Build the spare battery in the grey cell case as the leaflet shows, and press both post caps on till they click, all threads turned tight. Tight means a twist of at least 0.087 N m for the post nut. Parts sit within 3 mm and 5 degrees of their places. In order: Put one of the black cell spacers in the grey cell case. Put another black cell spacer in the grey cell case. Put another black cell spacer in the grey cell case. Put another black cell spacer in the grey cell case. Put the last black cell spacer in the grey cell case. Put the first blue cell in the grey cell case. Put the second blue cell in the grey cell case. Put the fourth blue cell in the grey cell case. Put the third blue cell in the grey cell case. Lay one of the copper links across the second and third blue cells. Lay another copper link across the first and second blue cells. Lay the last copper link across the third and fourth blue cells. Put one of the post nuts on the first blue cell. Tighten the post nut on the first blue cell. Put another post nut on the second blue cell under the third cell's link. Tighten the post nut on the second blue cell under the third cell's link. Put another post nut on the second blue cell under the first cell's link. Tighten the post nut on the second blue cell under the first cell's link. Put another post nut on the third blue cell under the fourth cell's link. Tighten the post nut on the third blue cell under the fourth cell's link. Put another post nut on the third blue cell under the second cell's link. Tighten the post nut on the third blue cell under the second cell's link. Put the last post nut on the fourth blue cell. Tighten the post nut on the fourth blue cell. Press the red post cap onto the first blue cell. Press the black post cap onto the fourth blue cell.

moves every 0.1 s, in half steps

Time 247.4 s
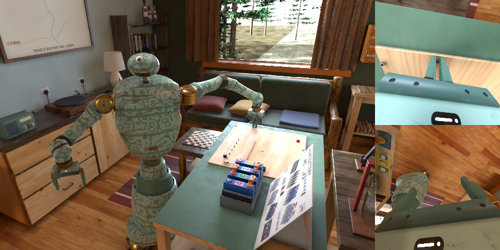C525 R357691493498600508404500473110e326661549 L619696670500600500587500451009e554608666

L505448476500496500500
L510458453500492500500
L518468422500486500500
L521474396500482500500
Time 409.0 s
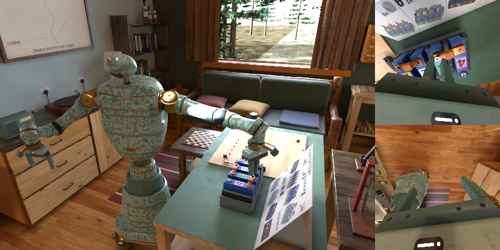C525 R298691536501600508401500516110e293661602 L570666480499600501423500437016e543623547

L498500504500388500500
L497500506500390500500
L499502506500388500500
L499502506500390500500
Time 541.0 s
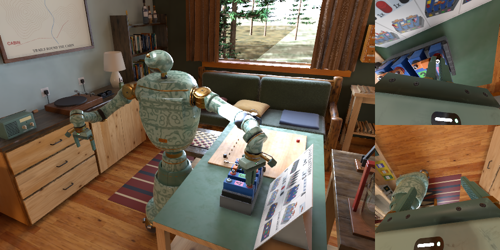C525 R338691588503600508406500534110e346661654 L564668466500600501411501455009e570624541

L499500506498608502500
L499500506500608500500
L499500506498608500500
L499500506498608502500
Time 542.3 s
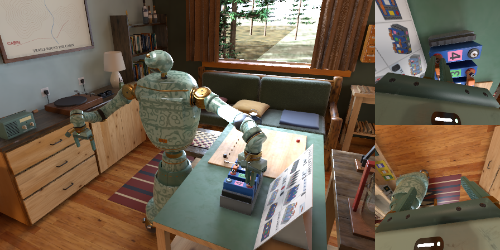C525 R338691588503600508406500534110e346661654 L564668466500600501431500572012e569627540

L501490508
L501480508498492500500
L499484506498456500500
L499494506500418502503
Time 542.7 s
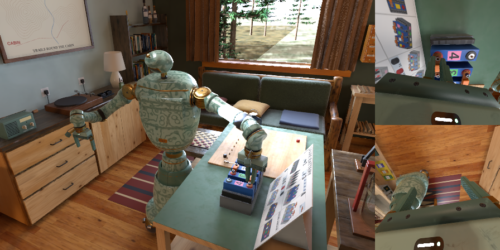C525 R338691588503600508406500534110e346661654 L564665466501600501418500557013e570625540

L499500506500398502500
L499502508500394500500
L499500508500394500500
L499500506500394502500
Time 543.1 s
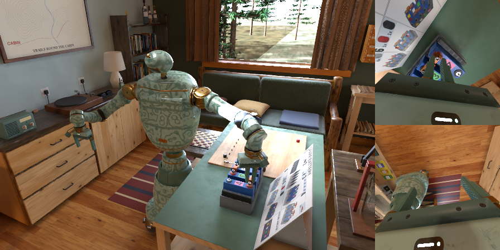C525 R338691588503600508406500534110e346661654 L564665466500600501401500483015e570624540

L499500506500394502500
L499500506500394500500
L499500506500394500500
L499502506500394500500
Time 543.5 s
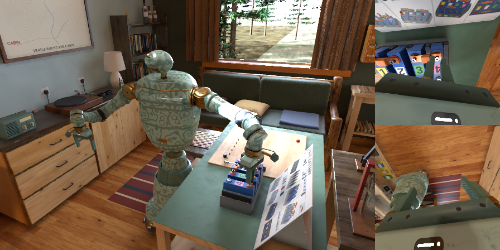C525 R338691588503600508406500534110e346661654 L564665466499600500441500419015e571623541

L499500506500394502500
L499500506500396502500
L499500506500394500500
L501502506502394500500
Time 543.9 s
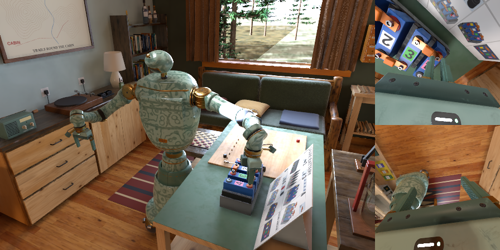C525 R338691588503600508406500534110e346661654 L564665466500600500513500401015e572621541

L501500506500394500500
L499502506500400502500
L499512506500430502500
L499522506500464500500
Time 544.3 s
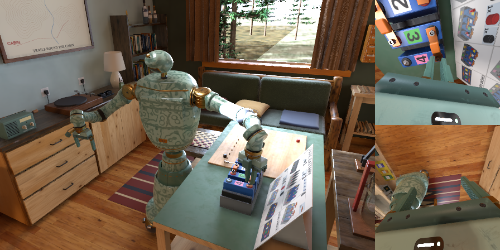C525 R338691588503600508406500534110e346661654 L564667466499600499567500426015e572621542

L499518506500488500500
hold
hold
L501500506500500500485
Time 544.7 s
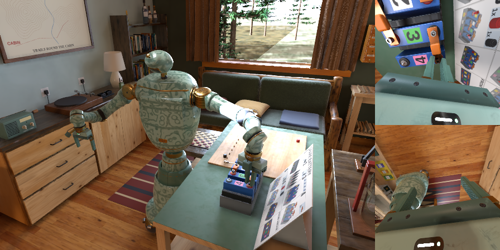C525 R338691588503600508406500534110e346661654 L564668466499600500569500428014e572621542

hold
hold
hold
L499502506498506500500
L499502506498536500500
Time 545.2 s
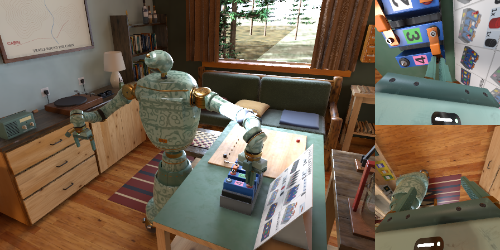C525 R338691588503600508406500534110e346661654 L564668466499600499568500427009e572621542

L499502506500568500500
L499502506500584500500
L499502506498588500500e471502476
L499502506498590500500
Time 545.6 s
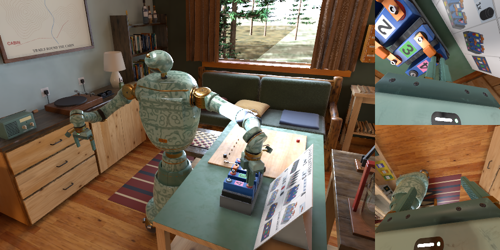C525 R338691588503600508406500534110e346661654 L564668466499600500519500402009e572622542

L499502506498588500500
L499502506500588500500
L499502506500586500500
L499502506498572502500
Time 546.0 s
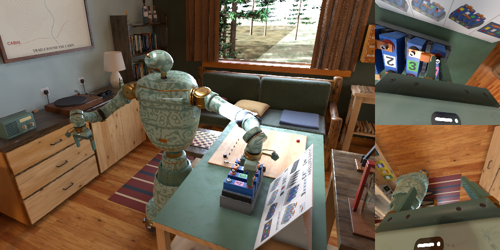C525 R338691588503600508406500534110e346661654 L564668466500600501457501410009e571623541

L499500506498556502500
L499500506498546500500
L499500506498542500500
L499500506500538500500
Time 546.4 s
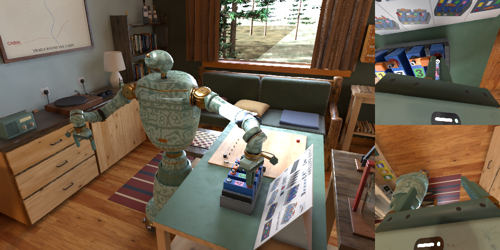C525 R338691588503600508406500534110e346661654 L564668466500600501427500431009e571624541

L499500506500536500500
L499500506498532500500
L499500506498528502500
L499500506500524502500
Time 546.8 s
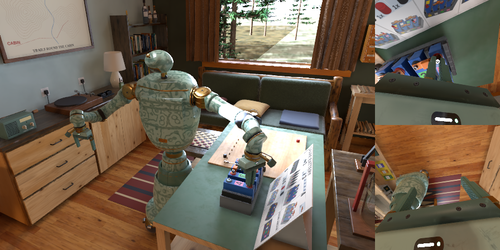C525 R338691588503600508406500534110e346661654 L564668466499600501413500450009e571624541

L499500506500522500500
L499500506498518500500
L499500506498514500500
L499500506498510500500
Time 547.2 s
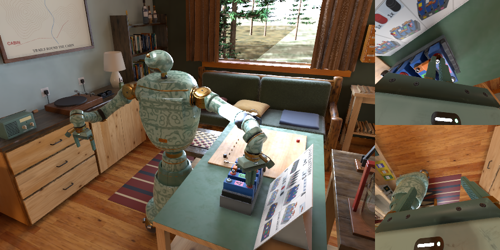C525 R338691588503600508406500534110e346661654 L564668466500600501407500463009e570625541

L499500506498508500500
hold
hold
L499500506500500500510
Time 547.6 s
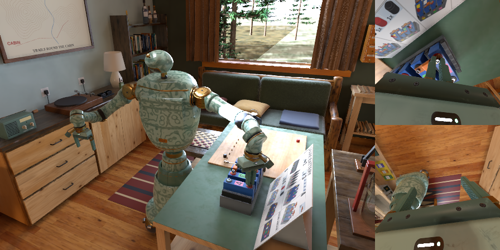C525 R338691588503600508406500534110e346661654 L564668466500600501406500466009e571625541

L499500506500500500504
hold
hold
L501498506
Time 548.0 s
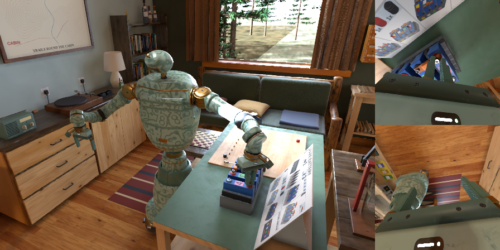C525 R338691588503600508406500534110e346661654 L563668466500600501406500466013e570625541

L503478508
L506458513500498502527
L517456526498494502500
L527470542498490500500
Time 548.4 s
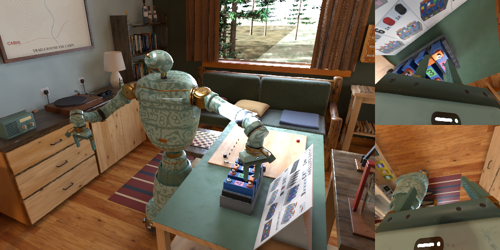C525 R338691588503600508406500534110e346661654 L565661468499600501407500464040e572622542

L548486563500484500500
L566496581500478500500
L577500595500474500500
L582500601502472500500
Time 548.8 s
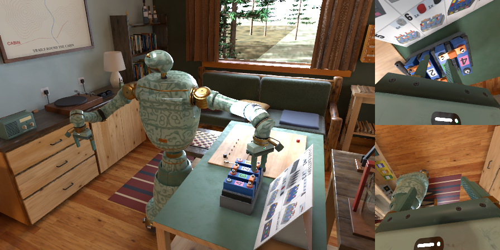C525 R338691588503600508406500534110e346661654 L577659482500600500413500451040e586618557

L583502604502472502500
L581504603500472502500
L581506603500470500500e528458580
L581512603500470500500
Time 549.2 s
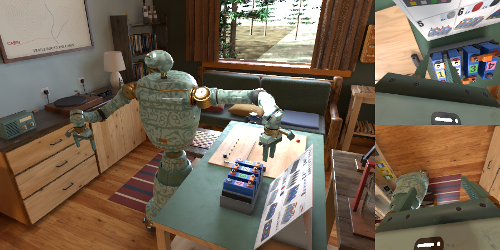C525 R338691588503600508406500534110e346661654 L594660503500600500425500434040e597606580

L580524599502472502500
L580532599502472502500
L578538597500472500500
L578538597500472500500
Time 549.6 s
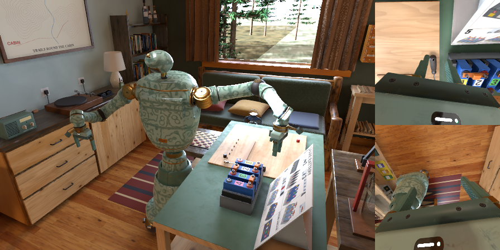C525 R338691588503600508406500534110e346661654 L610666523499600500440500420040e598599598

L578540597500472500500
L577538595500472500500
L577538595500472500500e500510528
L578538597500472500500
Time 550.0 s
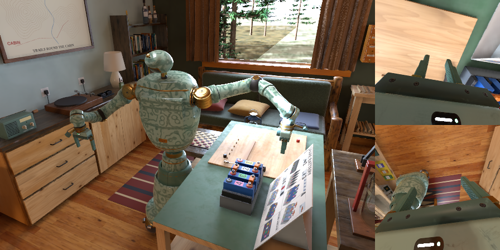C525 R338691588503600508406500534110e346661654 L627674542499600500458499409040e598598610

L579540595500474500500
L579540595500472498500
L579540595500472498500
L577538595500472498500
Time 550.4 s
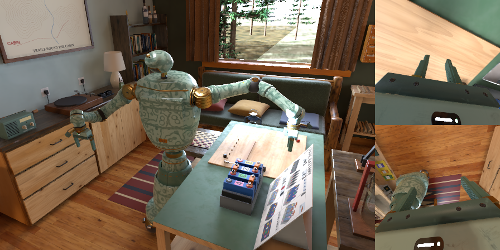C525 R338691588503600508406500534110e346661654 L643682562499600500476499403040e597602617

L573538590500474500500
L570536584500476500500
L556530566500480500500
L539520543500486498500
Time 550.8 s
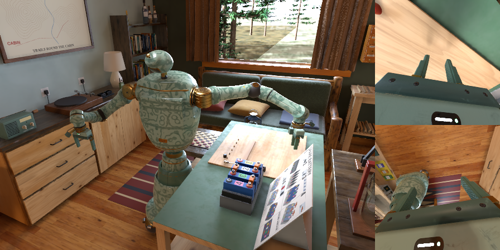C525 R338691588503600508406500534110e346661654 L656688579499600499494499400040e598610617

L521510523502492498500
hold
hold
hold
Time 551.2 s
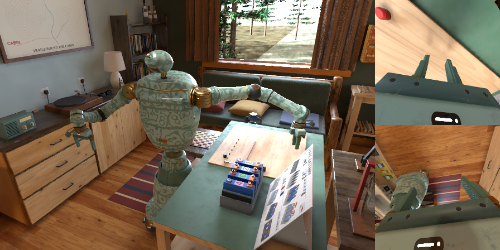C525 R338691588503600508406500534110e346661654 L659689582500600500497500400040e598612616

hold
hold
L506504501
hold
hold
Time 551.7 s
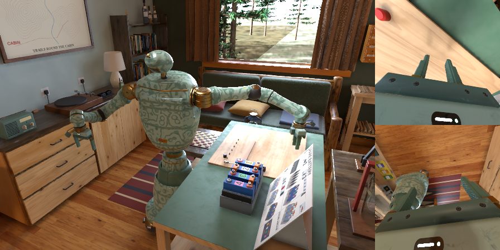C525 R338691588503600508406500534110e346661654 L659690582500600500497500400040e599612616

L502502500
hold
B499500500
B491501500
B477503500
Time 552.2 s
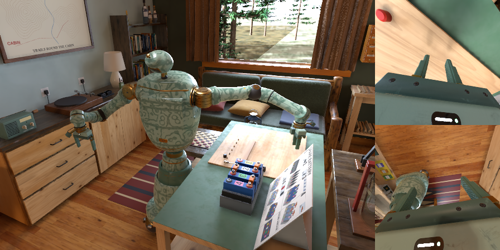C525 R339691589503600508406500534110e347661655 L660690583500600500497500400040e599612617

B462505499
B451507499
B446507500
B446507500
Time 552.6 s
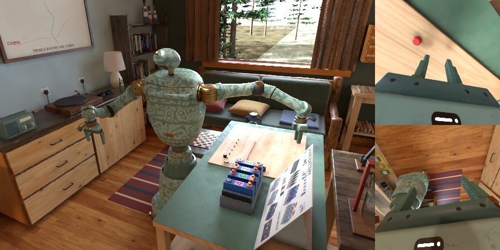C525 R348690609503600508406500535110e356661672 L669689602500600499496499400040e608612633

B451505501
B462505499
B478504498
hold
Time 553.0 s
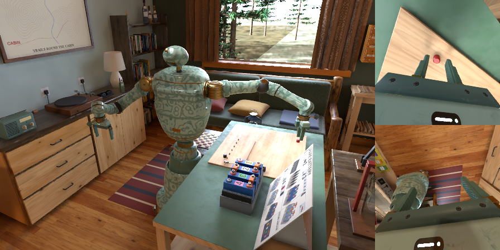C525 R356690621502600508406499535110e363662684 L677690613499600500496500400040e616612646

hold
hold
hold
hold
